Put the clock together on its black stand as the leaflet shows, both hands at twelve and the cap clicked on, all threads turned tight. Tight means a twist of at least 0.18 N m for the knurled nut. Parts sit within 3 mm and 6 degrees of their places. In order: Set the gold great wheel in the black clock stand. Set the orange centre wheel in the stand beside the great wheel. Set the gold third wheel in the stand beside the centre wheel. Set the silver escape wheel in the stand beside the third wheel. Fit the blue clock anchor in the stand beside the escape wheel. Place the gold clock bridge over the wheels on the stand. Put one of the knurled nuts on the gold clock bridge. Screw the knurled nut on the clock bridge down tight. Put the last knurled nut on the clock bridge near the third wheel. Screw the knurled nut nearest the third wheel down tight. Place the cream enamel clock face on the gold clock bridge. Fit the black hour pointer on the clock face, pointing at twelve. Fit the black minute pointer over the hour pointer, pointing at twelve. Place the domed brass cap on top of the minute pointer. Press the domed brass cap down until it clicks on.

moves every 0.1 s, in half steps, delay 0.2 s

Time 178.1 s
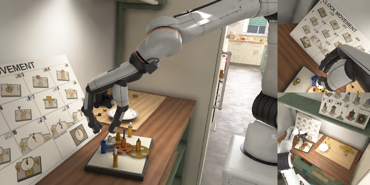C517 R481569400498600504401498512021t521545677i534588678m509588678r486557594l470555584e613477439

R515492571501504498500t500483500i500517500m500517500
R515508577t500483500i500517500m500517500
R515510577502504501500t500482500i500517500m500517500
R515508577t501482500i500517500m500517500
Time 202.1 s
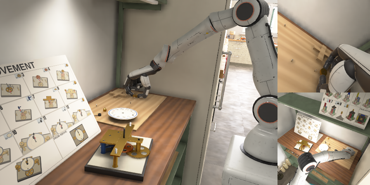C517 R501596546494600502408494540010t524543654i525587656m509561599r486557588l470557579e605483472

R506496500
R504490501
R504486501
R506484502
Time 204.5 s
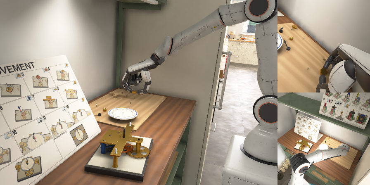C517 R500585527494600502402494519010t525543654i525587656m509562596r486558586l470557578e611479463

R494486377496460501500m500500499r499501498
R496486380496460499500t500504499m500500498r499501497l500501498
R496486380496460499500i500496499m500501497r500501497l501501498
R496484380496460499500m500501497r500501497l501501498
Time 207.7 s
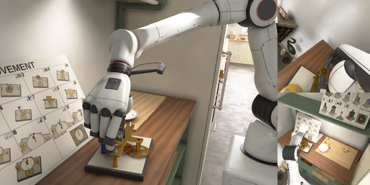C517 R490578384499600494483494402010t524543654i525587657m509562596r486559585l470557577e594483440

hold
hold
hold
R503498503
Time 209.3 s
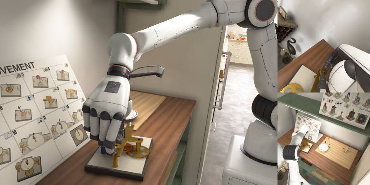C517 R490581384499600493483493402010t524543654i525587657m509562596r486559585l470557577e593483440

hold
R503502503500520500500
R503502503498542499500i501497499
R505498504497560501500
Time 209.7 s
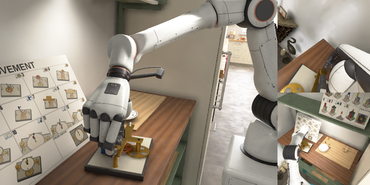C517 R490581384499600493481493402010t524544654i525587657m509562596r486559585l470557577e592483439

R507500505499570502500t501503500i501496499m500500499r500501499l500501499
R507498505499564502500t501504499m500501497r500501497l500501498
R506498502499550502500i500495498m500500496r500501496l500501497
R506500502501540503500t501504499i500494498m500501496l500501497
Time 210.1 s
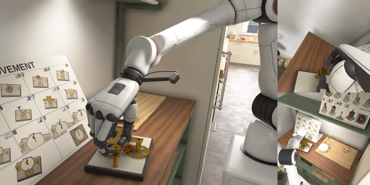C517 R490582384497600494440493420009t524544654i525587657m509562595r486559585l469557577e604479440

R506500502501538503500t502505498i501494497m500501497r499501497
R506500502501538503500m500501498r499502498l500501498
R506500502501534503500
R506500502501530503500t501505499m500500499r500501499
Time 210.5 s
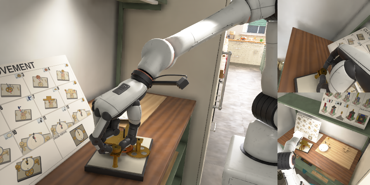C517 R490582385496600495419494442009t524545654i525586656m509564590r486560580l469559573e612477441

R506500500500528500500
R506500500500528500500
R506500502502528501500
R506500500502530501500
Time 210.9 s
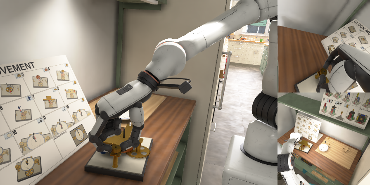C517 R490582385495600496408493462009t524545654i525586656m509564589r486561580l468559572e616476440

R506500500500532500500
R506500500502534501500
R506500500502536501500
R506500500502538501500
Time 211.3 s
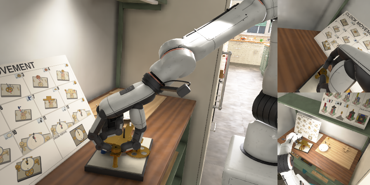C517 R490582385494600497401494484009t524545654i525587656m509564589r486561580l468559572e617476440

R506500500502542501500
R506500500502562501500
R506500500502574501500
R507500498502566501500
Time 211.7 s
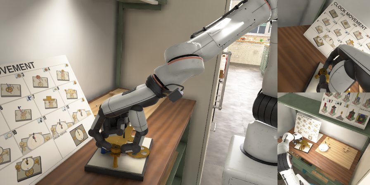C517 R491581385494600500401494516009t524545654i525587656m509564589r486561579l468559572e616476437

R507502498502548501500t501503499i501496498
R505500498503526499500t500501500i500499500
R504500499t500499500i500501500
Rt501498500i500501500
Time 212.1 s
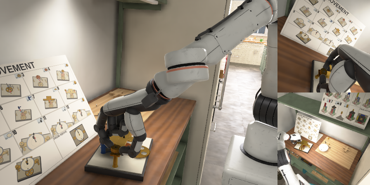C517 R491581385493600502417493556010t524544654i525587656m509564589r486561579l468559572e608479430

Rt501498500i500502500
Rt500497500i499502500
Ri499504500
Rm500500501r500500501l500500501
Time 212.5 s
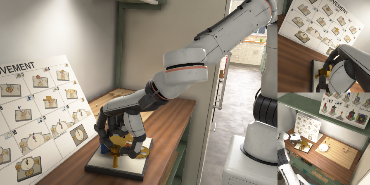C517 R491581385494600503418493557013t525542654i525589657m509564589r486561579l468559572e607479429

Rm500499507r500500504l500499502
Rm500497510r500499506l501497507
Rm500498511r500497510l501498504
Rm500500508l501498507
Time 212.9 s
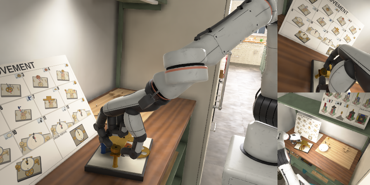C517 R491581385494600504418493557016t524540654i524593657m509563594r486561582l468559574e607479429

Rm499501505r500499503l501499506
Rm499501503r500500503l501499506
hold
R506500502
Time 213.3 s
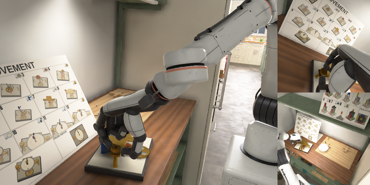C517 R491582385494600504418493557016t524540654i524593657m509562604r486558590l469556583e607479429

R518498502m500500501r500499502
R529496502501500498500
R530498504
R520500509
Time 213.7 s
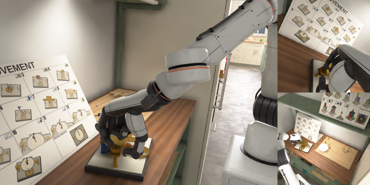C517 R494581385494600504418493557016t524540654i524594657m508562605r486557593l470555585e608479429

R502500518i500497499
R481498525
R468500525i500499499
R469500517
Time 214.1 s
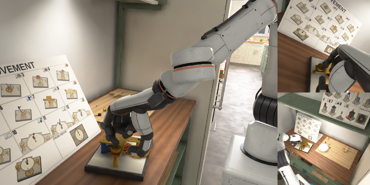C517 R495581388495600504418494557016t524540654i524593657m509562605r486557594l470555585e611478431

R485500499
R498498482499500502500
R500500477t502503500
R495500477t504503500
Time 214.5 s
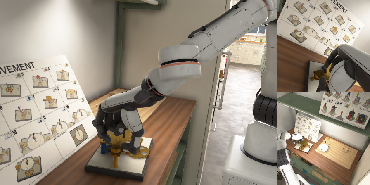C517 R490581390496600504418494557018t522538655i524593656m509562605r486557594l470555585e607479430

R488500481t505504499
R483498483t505506499
R480500491t504507498
R486498493t502507498
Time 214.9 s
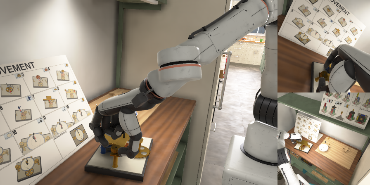C517 R488581385495600504418494556020t524536656i524593656m509562605r486557594l470555585e605480428

R505500485t501506498
R527500478t500504499
R540498478t498500500
R539498486t498497501
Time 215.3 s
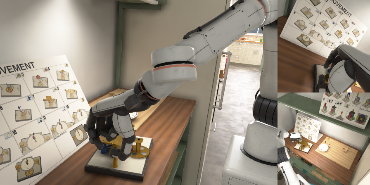C517 R487581382495600504418494557013t527544654i524593656m509562605r486557594l470555585e602482426

R522500504
R509502518
R510502527t499499500
R514502526
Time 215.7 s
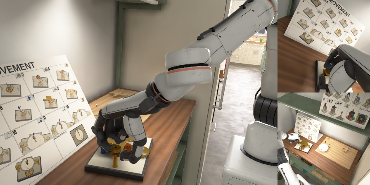C517 R492581380494600504417493556016t525541654i525594656m509562605r486557594l470555585e606480426

R520502522
R523502519i500497500
R527502514i500496500
R519500511
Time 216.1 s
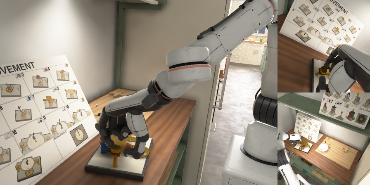C517 R494581385495600503418494556017t524540654i524595657m509562605r486557594l470555585e608479429

R500498517i500496499
R479500524
R468500525i500499499
R471500517i500501500
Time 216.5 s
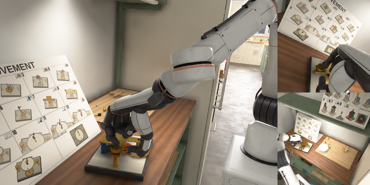C517 R495581388495600503418494557015t524540654i524592657m509562605r486557594l470555585e611478431

R485500499
R498498482
R498500476
R493500476t504503500
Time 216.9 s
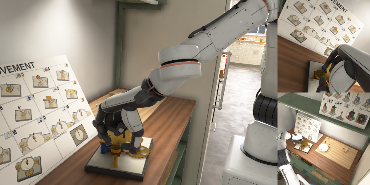C517 R490581390496600503418494557018t521538655i524593657m509562605r486557594l470555585e608479430

R488500481t506504500
R484498484t506506499
R481500489
R486498491t502507498
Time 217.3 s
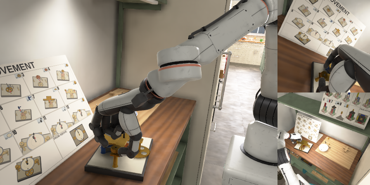C517 R488581385495600504418494556020t524536656i524593657m509562605r486557594l470555585e605480428

R505500485t501506498
R527500478t500504499
R540498478t498499500
R539498486t498497501
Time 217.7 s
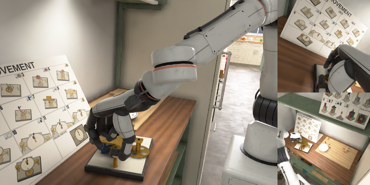C517 R487581382495600504418494557013t527544654i524593657m509562605r486557594l470555585e602482425

R522500504t498496501
R509502518
R508502526t499499500
R512502526
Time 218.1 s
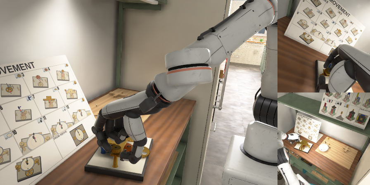C517 R492581380494600504417493556016t525541655i525594657m509562605r486557594l470555585e606480426

hold
Ri500497499
R506500502
Ri500496498
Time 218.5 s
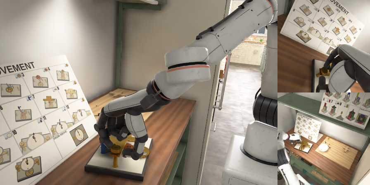C517 R493581384495600503418494556017t524540655i524595657m509562605r486557594l470555585e607479428

R507500505
R514500509i500495498
R521500514
R526500511
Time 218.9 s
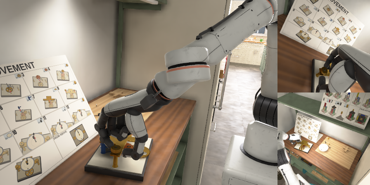C517 R493581384495600504418494556017t524540655i524595657m509562605r486557594l470555585e607479428

R521500512i500495498
R502500518i500495498
R481500525
R468500525i500499500
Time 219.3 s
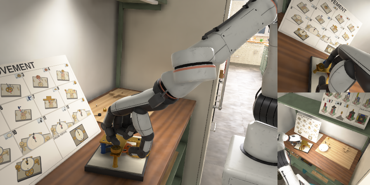C517 R496581387495600503418494557016t524540655i524592656m509562605r486557594l470555585e611478431

R469500517i500502501
R485500499
R498498482
R498500476
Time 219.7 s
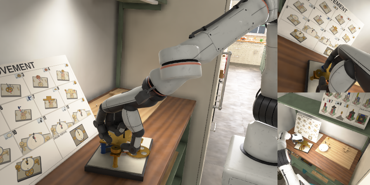C517 R490581391496600503418494557018t523538655i525592656m509562605r486557594l470555585e608479430

R493500476t504503500
R490498481
R484498484t505506499
R481500489t504507498
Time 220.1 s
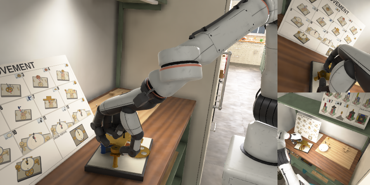C517 R489581386495600504418494556020t522536656i525592656m509562605r486557594l470555585e606480428

R484500492t503507498
R505500487t501506498
R529500478
R542498477t499500500
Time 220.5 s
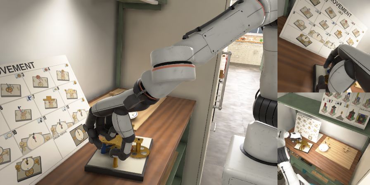C517 R485581383495600504418494556016t526540655i525592656m509562605r486557594l470555585e602482426

R537498485t498497501
R520500503
R509502518
R510502527t499499500i499499500
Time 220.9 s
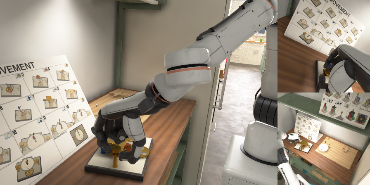C517 R492581379494600504418493556015t525542654i525594657m509562605r486557594l470555585e605481426

R514502526
R519502524
R523502519i500497499
R527502514i500496499
